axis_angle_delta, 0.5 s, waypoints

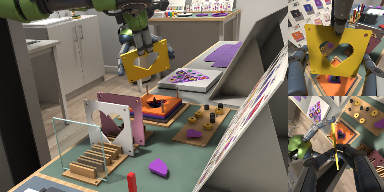R 423 89 229, -16 49 -86, 64 -61 -47, 0, tips 0 -8 144, 12 7 146, -12 7 146. L 408 126 177, 64 -53 -56, -74 -63 -24, 126, tips 0 77 144, 12 -74 145, -12 -74 145. Base. Camera 850 -637 414, -48 80 -36, 87 49 -8

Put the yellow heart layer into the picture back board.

right position: 0.0 0.0 0.0; thumb: 0.0 2.4 -1.4; index: 0.0 -2.1 -1.1; middle: 0.0 -2.1 -1.1
left position: 0.1 0.1 0.1; rotation: 0.30 -0.56 -0.77 0.1; gripper: 11.1; thumb: 0.0 -3.7 0.8; index: 0.0 2.9 0.6; middle: 0.0 2.9 0.6
base: 0.0 0.0 0.0
